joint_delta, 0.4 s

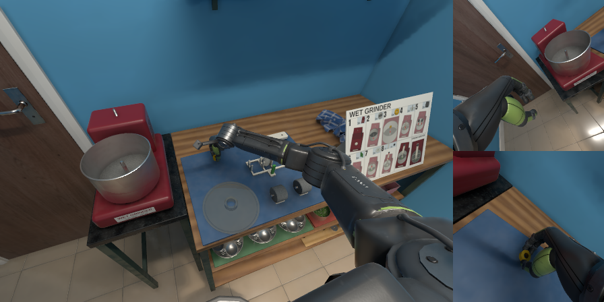R joints 59 29 -71 68 39 -54 47, 641 -187 30, 0 1 -100, 100 -1 0, 18, tips 15 31 124, 24 64 125, 6 62 125, -10 40 60, -21 39 54. L joints 37 93 -14 129 84 -77 39, 382 356 325, -1 -1 -100, -100 1 1, 21, tips 15 -29 125, 24 -64 125, 6 -65 125, -10 -40 66, -22 -39 59. Torso joints 416. Base. Head -21 45. Camera 99 -27 627, 66 -25 -71, -35 -94 0

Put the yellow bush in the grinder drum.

R539489515569501403529485t501512497i498492498m500495498r500502496l500501497 L500501500500500501500501t500500500i500500500m500499500r500500500l501500500 B500500500 E501500
